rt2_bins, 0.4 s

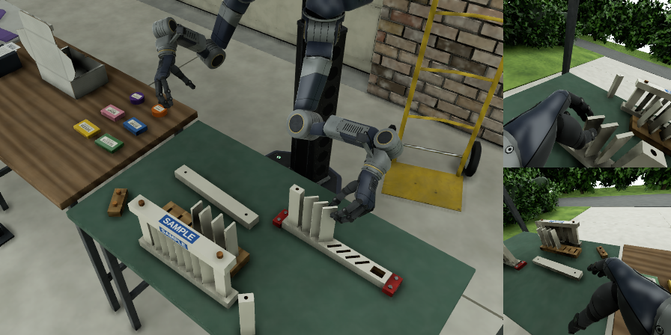R 482 -21 183, -22 60 -77, 94 34 0, 96, tips 15 -12 123, 21 106 124, 4 106 125, -13 107 122, -28 104 102. L 385 638 136, 70 -33 -63, -47 -88 -5, 20, tips 15 -29 124, 24 -65 126, 6 -65 125, -10 -40 66, -22 -40 58. Base. Camera 1039 1205 1109, -41 -60 -69, -82 58 -2

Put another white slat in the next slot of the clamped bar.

0 128 128 128 128 128 128 0 128 128 128 128 128 128 128 128 128 128 128 128 128 128 128 126 129 131 128 128 128 195 128 128 128 128 128 128 128 128 128 128 128 128 128 129 129 128 128 128
